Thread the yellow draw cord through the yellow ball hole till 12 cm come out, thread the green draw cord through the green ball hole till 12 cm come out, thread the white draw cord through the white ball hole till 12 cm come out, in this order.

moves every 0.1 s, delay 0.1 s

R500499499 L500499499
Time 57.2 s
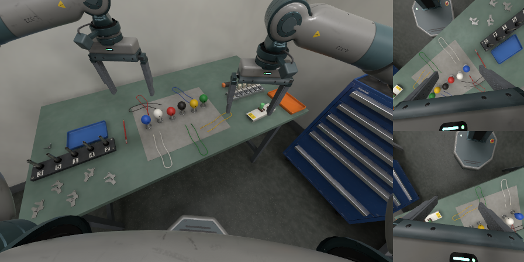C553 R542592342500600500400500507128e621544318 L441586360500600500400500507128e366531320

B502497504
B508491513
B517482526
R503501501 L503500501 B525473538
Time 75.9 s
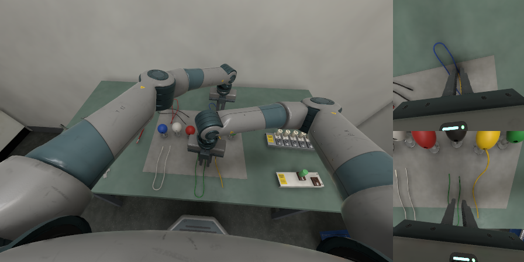C553 R506650320500600500598500479020e590584329 L531659402501600507599500484023e468570342

R501524498 L499483497
R501523498 L499472495
R500518498500500500500 L498462494
R499511498 L498457493
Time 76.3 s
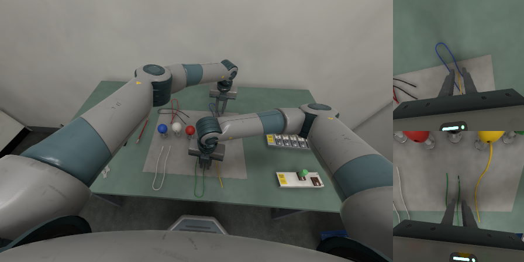C553 R506658319500600500598500479020e590589327 L530652401501600507599500485024e465566343

R499506499 L498457494
R499504499 L498466494500500500500
R500503499 L499476496
R500502499 L499486497
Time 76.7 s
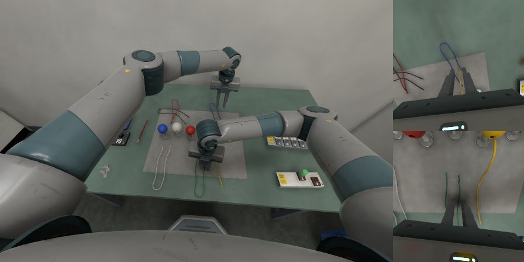C553 R506661319500600500598500479020e590591326 L530639399501600507599500485024e460557346

hold
hold
hold
R500501499500500500480
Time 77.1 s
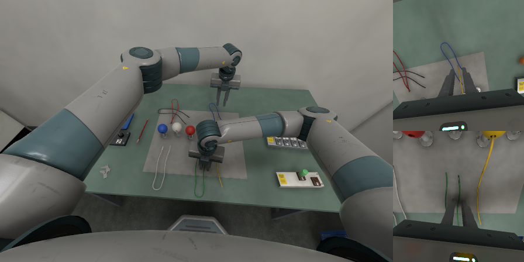C553 R506661319500600500598500479020e590591326 L530637399501600507599500485024e460556346

L499499499
hold
hold
R500497499 L497499496
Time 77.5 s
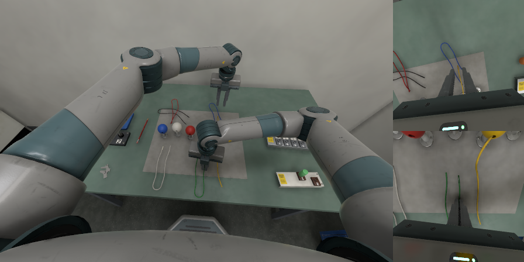C553 R506661319500600500598500479003e590591326 L530637399501600507599500485024e460556346

R501491500501501499500 L494499492
R506480502505502498500 L487498482499501500500
R512467505510504497500e502477508 L479497470498503500500e468492506
R520464508514506495500 L471496459497504501500
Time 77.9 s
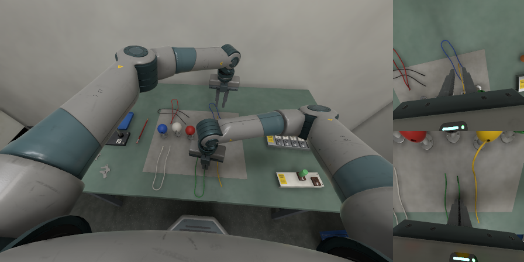C553 R507657320501600503597500477003e590590326 L528637395501600507599500484024e457555346

R529469511517507494500 L465496451496505501500
R536481513519508493500e512478503 L463498448496505501500
R540490514520508493500e512473504 L464498449496504501500
R543497516519508493500e513466505 L470498457496504501500
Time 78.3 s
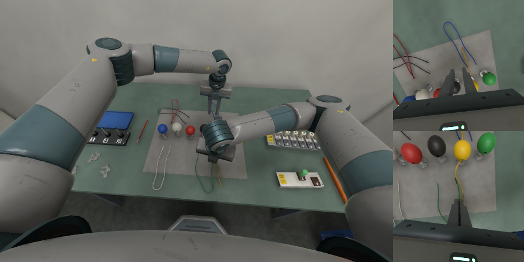C553 R519648324509596525595499468003e595580328 L515636378500600504598500478024e436551349

R546502518517507494500e521472500 L477498467
R541505520512505496500e525481494 L486498479
R529504519507503498500 L493499489498501500500
R516502515
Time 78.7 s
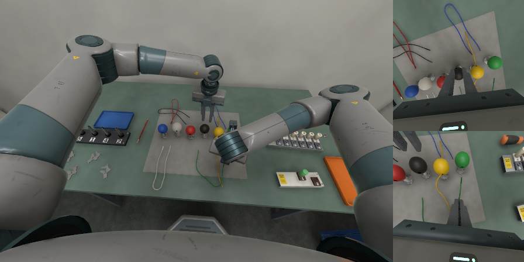C553 R532649330516591539592500462003e600573328 L510636370500600501597500476024e430550349

hold
hold
hold
hold
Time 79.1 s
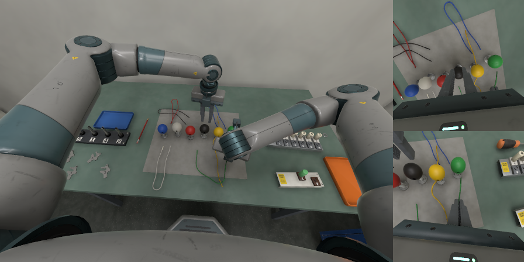C553 R535649333517590540592500461003e603571327 L509636370500600500597500475024e429550348

hold
hold
hold
L500500500
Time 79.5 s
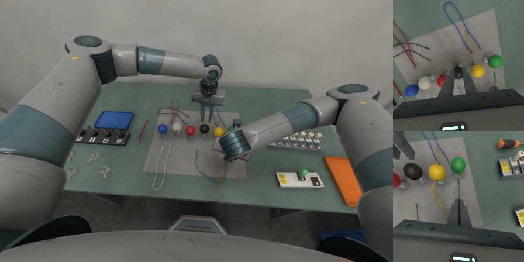C553 R535649333517590540592500461003e603571327 L509636370500600500597500475024e429550348

hold
hold
L500499499
hold
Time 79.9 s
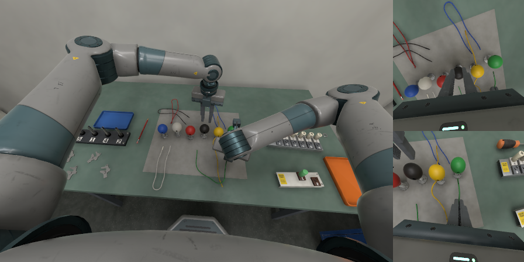C553 R535649333517590540592500461003e603571327 L509636370500600500597500475024e429550348

hold
R501497501
R502495503
R502493505
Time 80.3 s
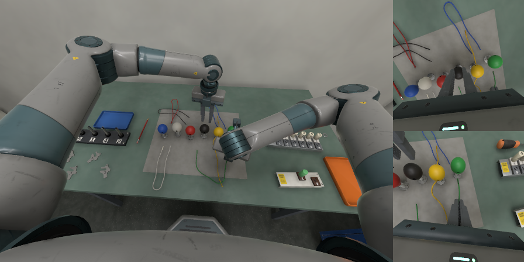C553 R535649333517590540592500461003e603571327 L510636370500600500597500475024e429550348

R502493506
R502495507
R502497508
R502499510
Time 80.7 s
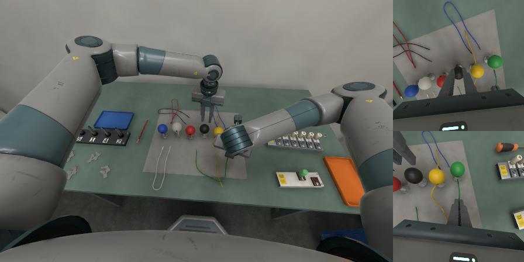C553 R536647336517590540592500461003e605569326 L510636370500600500597500475024e429550348

R501500511
R502500511
R502500510
R501500507
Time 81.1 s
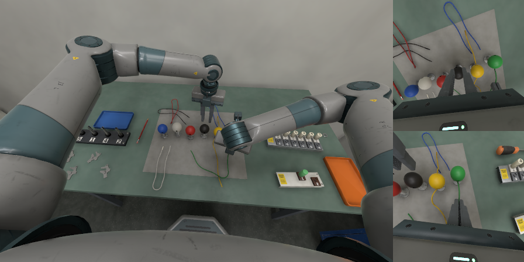C553 R536647340517590540592500461003e606568326 L510636370500600500597500475024e429550348

hold
hold
hold
hold
R501500502501499499500 L506499499
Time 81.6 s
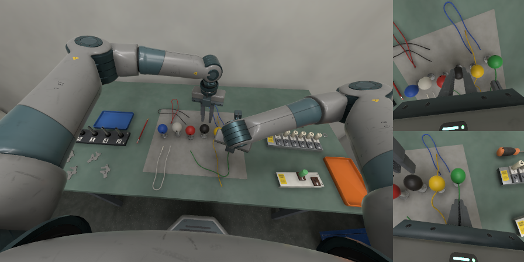C553 R537648341517590540592500461003e607568325 L509636370500600500597500475024e429550348

R502500506502497499500 L513500500499500501500
R503501512503494499500e505494498 L528501501
R505502517504492499500 L541502503498500501500
R505503520504492499500 L554502504497500501500
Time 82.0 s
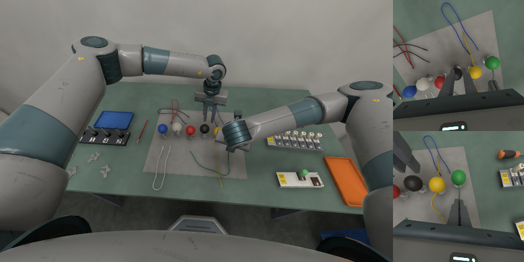C553 R538648343516589542593500464003e608567325 L514636370499600499597500475024e434551349

R505502519504492498500 L560503505497500501500
R504501517503494499500 L561505504497500501500
R503500514502495499500 L557510503497500500500
R502500510 L542520500
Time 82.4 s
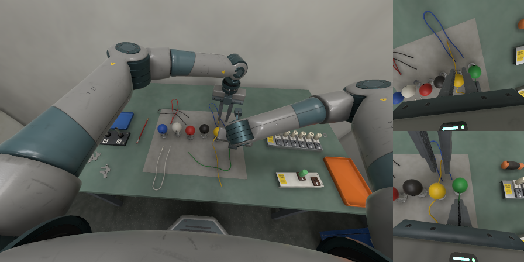C553 R539649350514587547596500473003e610566324 L532638372498600495597501475024e455554347

R500499506 L526529498
R499499503 L511529498
R499499501501500500500 L503523499
L500513499
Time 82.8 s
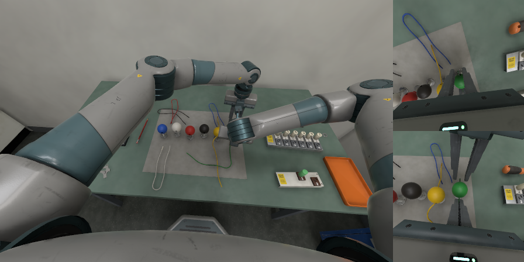C553 R539649353513587548597499475003e611565323 L544647372498600493597500475024e469562343

hold
hold
R499499499
hold
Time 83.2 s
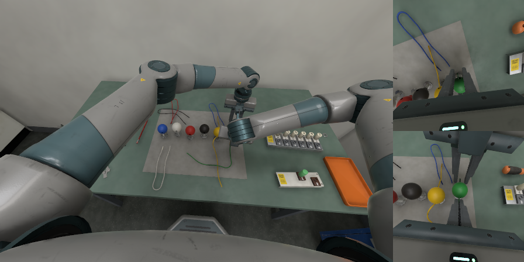C553 R540649353513586549597500475003e612566323 L544650372498600493597500475024e469563343

hold
hold
hold
L498498499
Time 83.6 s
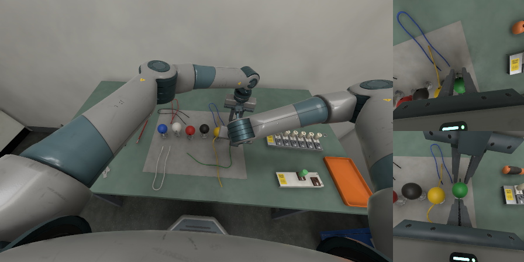C553 R540649353513586549597500475003e611566323 L544650372498600493597500475024e469563343

R498498499
hold
hold
R499499499
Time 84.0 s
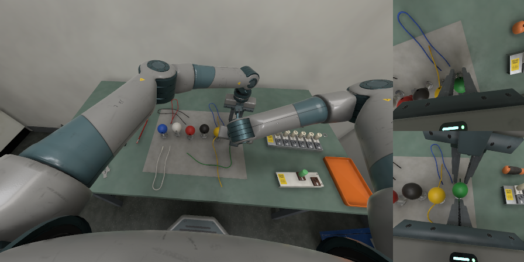C553 R539649353513586549597500475003e611565323 L544650372498600493597500475024e469563343

hold
hold
L499499498500500500476
hold
hold
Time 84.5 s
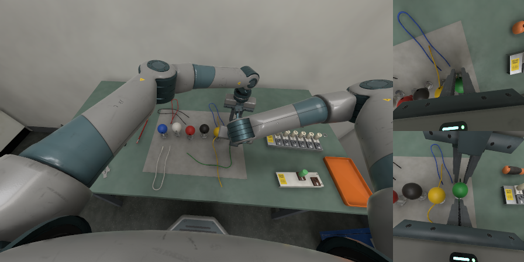C553 R539649353513586549597500475003e611566323 L544650372498600493597500475003e469563343

L499499499
R499499499500500500517
hold
hold
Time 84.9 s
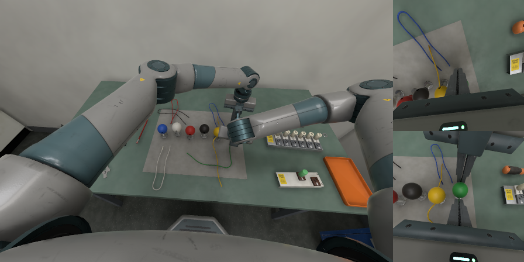C553 R539649353513586549597500475006e611566323 L544650372498600493597500475003e469563343

hold
R499496497499500500500 L499499502501500500500
R498491493498500500500 L501499506502500500500
R497482485495500501500e503484501 L503499516504500499500
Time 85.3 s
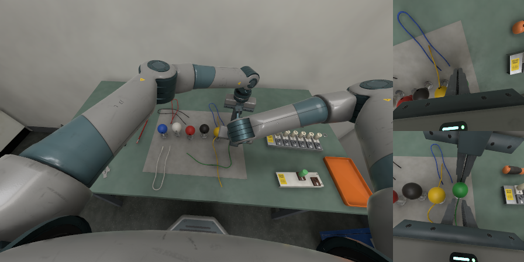C553 R539649353513587548597500475020e612565323 L544650372498600494597500475003e470563343

R498472476490500502500e508474499 L506501528507500498500
R501466469485500504504 L508504539511500497500
R507465466481500505500 L510507543516500496500
R511468466479500505500 L511510543519500495500
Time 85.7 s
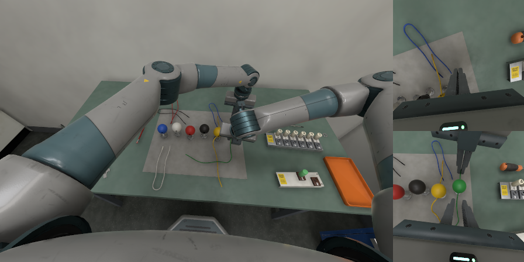C553 R539641346511591540597500475024e614558323 L546650380500600500597500475003e473563341

R512471467478500505500 L510512541521500495500
R510476472481500505500 L509512537520500495500
R506482479485500504500 L508510533518501495500
R503488486491500503500 L507509526514501496500
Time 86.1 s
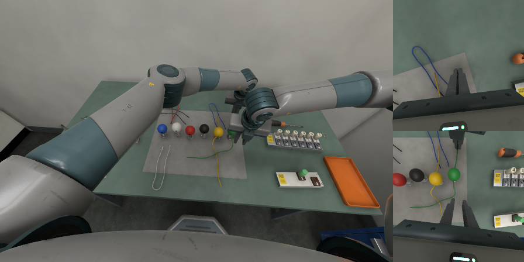C553 R544631335504599516597500475024e624549316 L550655396505597524597501475003e475566340

L504508518
L502507511505500498500
L500504505502500499500
hold
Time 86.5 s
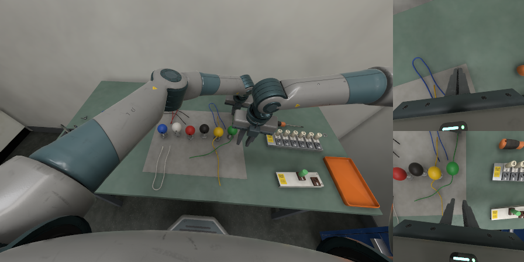C553 R544629333502599510597500475024e625548315 L552658402508594533597500475003e476568340

hold
hold
L499496498500500500521
L499493498
